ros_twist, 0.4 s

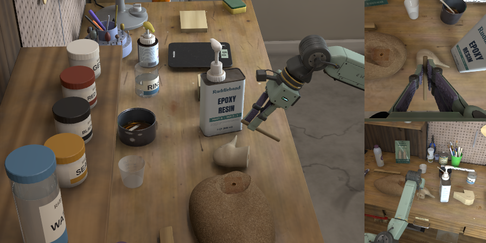R 704 -416 1040, 55 -3 -84, -4 -100 1, 9. Base. Camera 971 848 1980, -5 -80 -59, -100 7 0

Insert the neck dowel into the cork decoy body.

twist: {linear: {x: 0.058, y: 0.149, z: 0.085}, angular: {x: -0.04, y: -1.10, z: 0.00}}
gripper: {position: 0.000}
cmd_vel: {linear: {x: 0.000, y: 0.000}, angular: {z: 0.000}}
